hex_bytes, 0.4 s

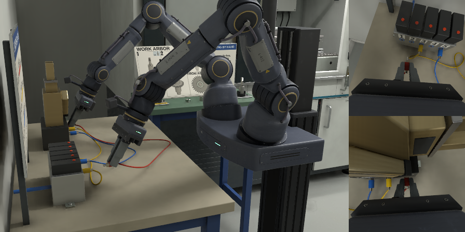R -390 440 1390, -46 87 -18, -36 0 93, 12. L -164 415 968, -44 87 -23, -47 0 88, 12. Base. Camera 1344, 0 28 96, 100 -1 0

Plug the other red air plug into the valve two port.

800800800800800800FEE8DA83F9A673B7FE935FED800800800
